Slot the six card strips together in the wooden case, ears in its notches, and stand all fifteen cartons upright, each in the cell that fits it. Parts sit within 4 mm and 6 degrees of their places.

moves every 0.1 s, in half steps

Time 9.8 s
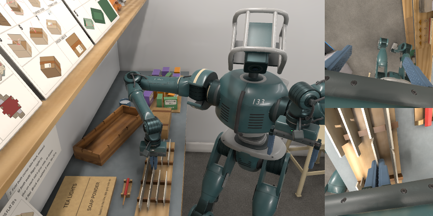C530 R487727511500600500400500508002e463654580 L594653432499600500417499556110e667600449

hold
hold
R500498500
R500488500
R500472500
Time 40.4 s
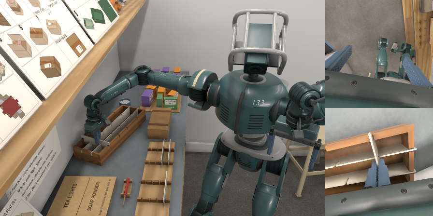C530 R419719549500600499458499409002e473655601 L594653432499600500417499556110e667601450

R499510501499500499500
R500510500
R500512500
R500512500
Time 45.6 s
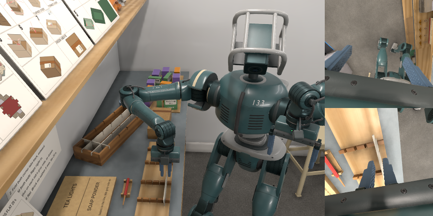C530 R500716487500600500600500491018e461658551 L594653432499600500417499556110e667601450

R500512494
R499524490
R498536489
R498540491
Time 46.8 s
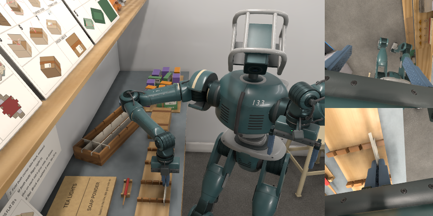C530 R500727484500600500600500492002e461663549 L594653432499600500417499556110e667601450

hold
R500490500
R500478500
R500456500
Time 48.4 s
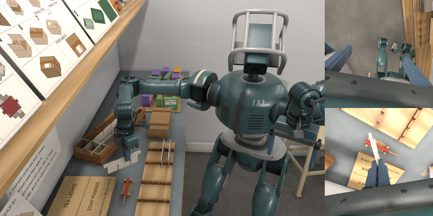C530 R459695487496600501553503415002e461651561 L594653432499600500417499556110e667601450

R411476506496560504500
R413476506498558504500
R419478506498554504500
R432482506498546504500
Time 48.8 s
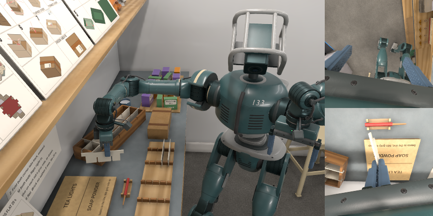C530 R441690489494600501512502401002e461650560 L594653432499600500417499556110e667601450

R446486503497536503500
R460490501497526503500
R473492500497518503500
R484496501499510501500
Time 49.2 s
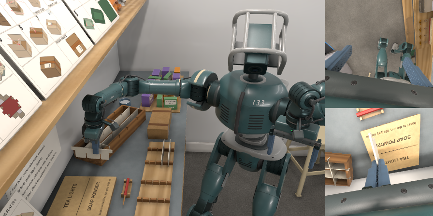C530 R432688489493600501491500400002e461649558 L594653432499600500417499556110e667601450

hold
hold
hold
B497498495
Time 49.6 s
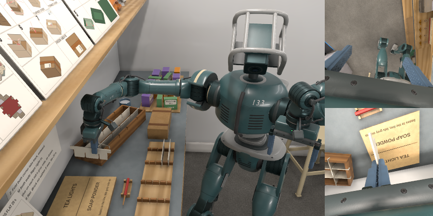C530 R431687489493600501489500401002e461649558 L594653432499600500417499556110e667601450

B490494481
B481488464
B472483448
B466480438
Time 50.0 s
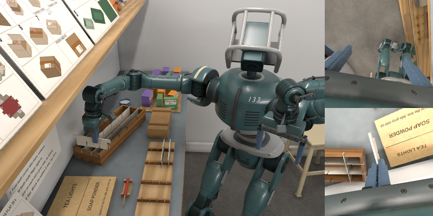C530 R428688513493600502480500402002e464649579 L584653441499600500423499564110e659601451

B464479434
B465480437
B470483446
B478487459
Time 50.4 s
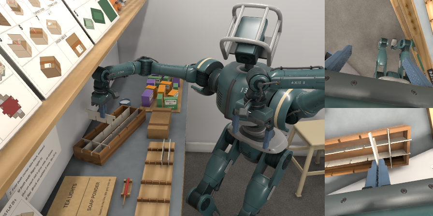C530 R428687561493600502462499407002e476649619 L569653461499600500436500577110e644601457

B488493476
hold
hold
hold
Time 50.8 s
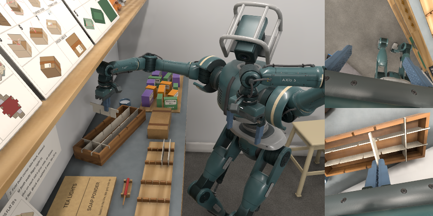C530 R430687571493600503459500409002e479649627 L566653465499600500439499579110e641601459

hold
hold
hold
hold
R497508500
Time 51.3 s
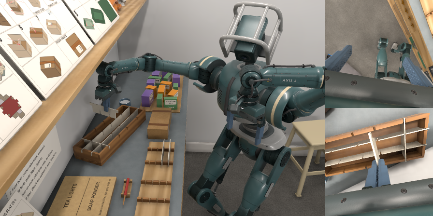C530 R430687571493600503458500409002e479649627 L566653465499600500439499579110e641601459

R496520501
R494538503
R496552501
R497560500
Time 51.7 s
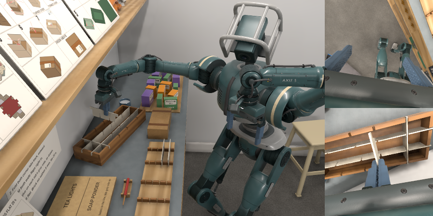C530 R429695571494600503458500409002e479651627 L566653465499600500439499579110e641601459

R500560500
R500556500
R500548500
R500534500
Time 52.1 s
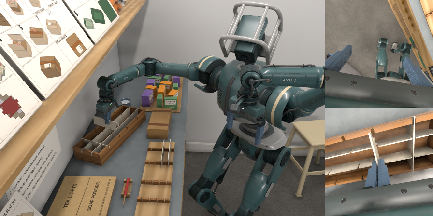C530 R428707571494600503458500409002e479655628 L566653465499600500439499579110e641601459

R500520500
hold
R500502500
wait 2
R500502500
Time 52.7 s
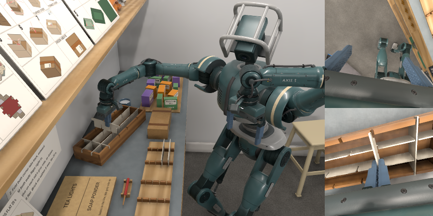C530 R429709571494600503458500409002e480656628 L566653465499600500439499579110e641601459

R501506501501500501500
R503510500
R501512499
R500512500
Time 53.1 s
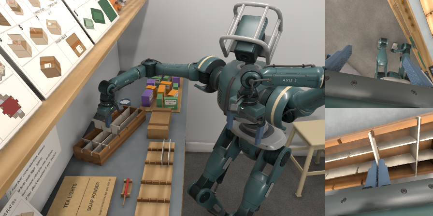C530 R429711571493600503458500409002e480657628 L566653465499600500439499579110e641601459

R500512500
R500512500
R500512500
R500512500
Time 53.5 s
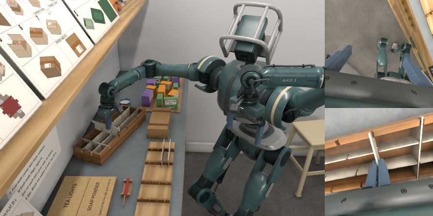C530 R429714571493600503458500409002e480658628 L566653465499600500439499579110e641601459

R500512500
R503510500
R506510497499500499500
R504510499497500494500
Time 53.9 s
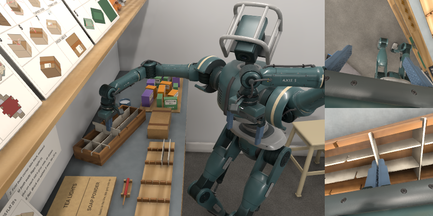C530 R429716571493600503458500409002e480658628 L566653465499600500439499579110e641601459

R500510500496500490500
R497512500496500490500
R497512500
R499510501499500499500
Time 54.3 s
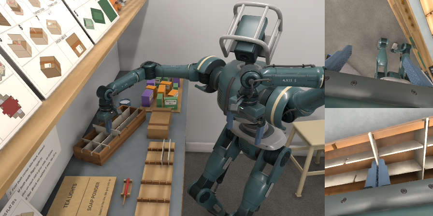C530 R429719571499600501458500409002e479659627 L566653465499600500439499579110e641601459

R499510501499500499500
R499512501
R500512500
R500510500
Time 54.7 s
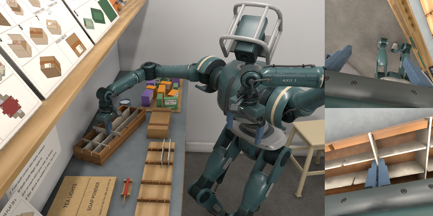C530 R429721571500600500458500409002e479660627 L566653465499600500439499579110e641601459

R500510500
R500512500
R500512500
R500512500
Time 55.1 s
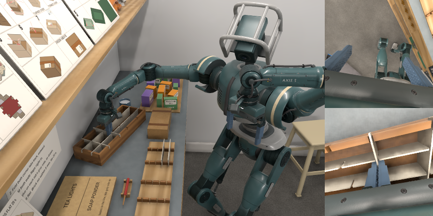C530 R429723571500600500458500409002e479661627 L566653465499600500439499579110e641601459

R499512501
R499512501
R500510500
R500512500
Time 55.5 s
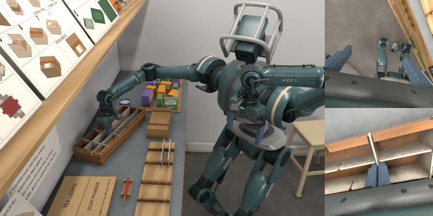C530 R429725571500600500458500409002e479662626 L566653465499600500439499579110e641601459

hold
hold
R499502499500500500500
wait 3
R500500500
hold
hold
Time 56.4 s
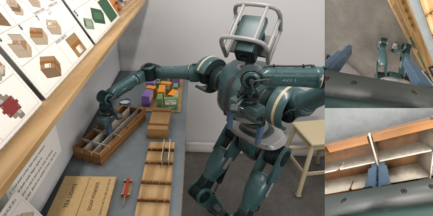C530 R429725571500600500458500409002e479662627 L566653465499600500439499579110e641601459

hold
R500500500500500500513
hold
hold
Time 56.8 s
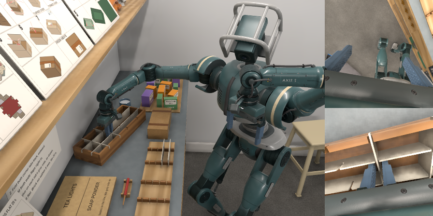C530 R429725571500600500458500409015e479662627 L566653465499600500439499579110e641601459

hold
hold
R500494500
R500482500
R500456497
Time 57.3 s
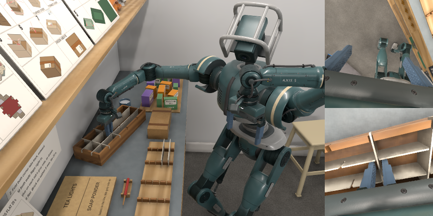C530 R429722571500600500458500409015e479661627 L566653465499600500439499579110e641601459

R506436495500502500500
R526432484500514500500
R551444472500526500500
R576468455500540500500
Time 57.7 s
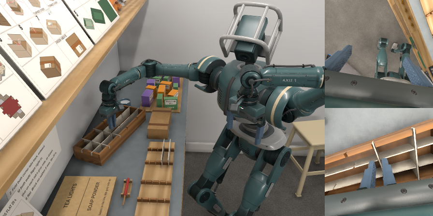C530 R436709567500600500447500416015e480657628 L566653465499600500439499579110e641601459

R593490445500550500500
R602502439500552500500
R603502441500552500503
R602502439499554499500
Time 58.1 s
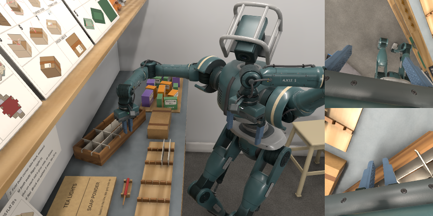C530 R458709554499600500419499442018e479658627 L566653465499600500439499579110e641601459

R602502439499554499500e490498468
R602502439499554499500
R602500439500554500500
R603500441499554499500
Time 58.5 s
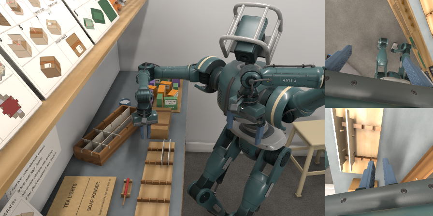C530 R480709541499600501403499477018e477658618 L566653465499600500439499579110e641601459

R599504442499552499500
R584510450499544499500
R565516462500534500500
R539522478500522500500
